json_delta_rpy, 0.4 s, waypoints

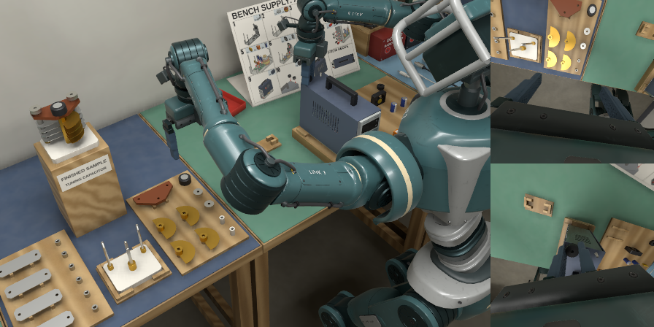R 488 24 191, 0 1 -100, 49 -87 0, 23. L 344 446 273, 0 0 -100, 0 -100 0, 110. Base. Camera -459 839 1001, 63 -40 -67, -57 -82 -4

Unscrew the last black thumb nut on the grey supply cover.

{"right": {"position": {"x": -0.1, "y": 0.2, "z": -0.1}, "rotation": {"roll": -0.2, "pitch": 0.0, "yaw": 0.6}, "grip": 0.34}, "left": {"position": {"x": 0.1, "y": 0.0, "z": 0.0}}}
